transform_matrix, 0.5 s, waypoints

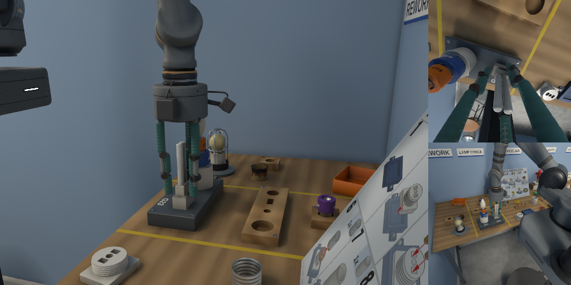R 455 144 70, -1 -1 -100, 86 -51 0, 44. Camera 687 -436 326, -27 93 -26, 96 27 -2
matrix: 0.510 0.860 -0.008 0.455 0.860 -0.510 -0.007 0.144 -0.010 -0.003 -1.000 0.070; gripper: 0.044

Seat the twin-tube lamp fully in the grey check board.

matrix: 0.510 0.860 0.019 0.463 0.860 -0.510 0.013 0.142 0.021 0.009 -1.000 0.196
